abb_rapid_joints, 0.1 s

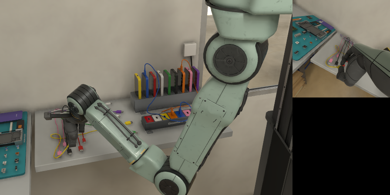R joints 27 12 116 -23 -97 42, 527 -291 927, 12 3 -99, 25 -97 0, 0, tips 22 43 129, 24 69 130, 8 54 76, -14 52 67. Torso joints 645. Camera 285 672 1612, -2 -88 -47, -100 2 -1
MoveAbsJ [26.6,12.2,116.3,-23.0,-97.4,42.1], vmax, fine, tool0;
g_MoveTo 0.0;
Set_thumb [22.2,43.1,128.6];
Set_index [24.3,68.9,130.4];
Set_middle [8.1,53.6,75.5];
Set_ring [-13.9,51.5,67.3];
Set_torso [645.1];

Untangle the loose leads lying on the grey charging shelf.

MoveAbsJ [27.4,10.0,115.5,-24.2,-95.4,45.3], vmax, fine, tool0;
Set_thumb [23.8,53.9,123.8];
Set_index [26.2,58.2,124.3];
Set_middle [8.1,53.6,75.4];
Set_ring [-13.9,51.6,67.2];
